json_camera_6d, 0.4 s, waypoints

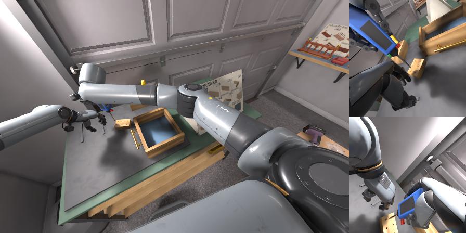R -374 -62 595, 0 63 78, -74 -52 42, 34, tips -1 21 120, 25 66 124, 6 77 124, -14 68 121. L -431 55 659, 0 65 76, -51 65 -56, 38, tips 17 -20 124, 26 -74 125, 6 -74 125, -15 -74 121. Base. Camera 635, 0 -66 -75
{"right": {"position": [-0.374, -0.062, 0.595], "rotation": [-0.673, 0.573, -0.468, -0.740, -0.522, 0.424], "gripper": 0.034, "thumb": [-0.001, 0.021, 0.120], "index": [0.025, 0.066, 0.124], "middle": [0.006, 0.077, 0.124], "ring": [-0.014, 0.068, 0.121]}, "left": {"position": [-0.431, 0.055, 0.659], "rotation": [0.861, 0.388, -0.328, -0.508, 0.652, -0.562], "gripper": 0.038, "thumb": [0.017, -0.020, 0.124], "index": [0.026, -0.074, 0.125], "middle": [0.006, -0.074, 0.125], "ring": [-0.015, -0.074, 0.121]}, "base": [0.000, 0.000, 0.000]}

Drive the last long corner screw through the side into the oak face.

{"right": {"position": [-0.378, -0.048, 0.606], "rotation": [-0.673, 0.573, -0.467, -0.739, -0.523, 0.424], "gripper": 0.019, "thumb": [0.015, 0.066, 0.103], "index": [0.023, 0.044, 0.115], "middle": [0.006, 0.062, 0.120], "ring": [-0.013, 0.064, 0.120]}, "left": {"position": [-0.430, 0.055, 0.659], "rotation": [0.861, 0.388, -0.328, -0.508, 0.653, -0.562], "gripper": 0.038, "thumb": [0.017, -0.019, 0.124], "index": [0.025, -0.073, 0.124], "middle": [0.006, -0.075, 0.125], "ring": [-0.015, -0.075, 0.121]}, "base": [0.000, 0.000, 0.000]}
